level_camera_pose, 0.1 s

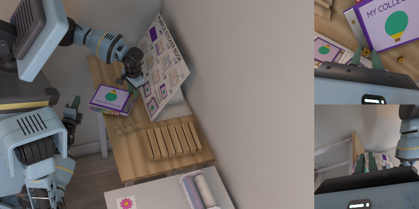R -291 1265 1183, 15 -3 99, 9 -100 -4, 12. L -56 1288 1257, 0 100 1, -61 -1 79, 29. Base. Camera 2154, 3 73 68, 100 -4 0
R427816546515497599509400496012 L486822564500600501439499579029 B500500500

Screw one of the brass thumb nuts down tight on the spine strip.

L486822564500600501410500544029
